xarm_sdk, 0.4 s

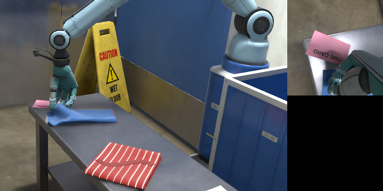R 508 766 37, -47 46 -75, 43 -62 -66, 0, tips 19 47 149, 26 62 150, 4 58 150, -15 91 145, -32 60 130. Camera -748 1299 652, 74 -56 -37, -58 -81 9
arm.set_servo_cartesian([508.0, 765.6, 36.9, -138.7, 5.5, 39.3])
arm.set_gripper_position(0)
arm.move_thumb(18.8, 47.3, 148.7)
arm.move_index(25.8, 61.9, 149.9)
arm.move_middle(4.3, 58.1, 149.7)
arm.move_ring(-15.2, 91.0, 144.7)
arm.move_little(-32.4, 59.9, 129.9)

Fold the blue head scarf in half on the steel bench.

arm.set_servo_cartesian([513.1, 774.1, 37.4, -134.5, 0.0, 39.6])
arm.move_thumb(17.8, 55.3, 146.2)
arm.move_index(24.8, 57.1, 148.5)
arm.move_middle(5.0, 56.4, 148.6)
arm.move_ring(-15.3, 73.5, 144.7)
arm.move_little(-32.3, 60.5, 129.9)
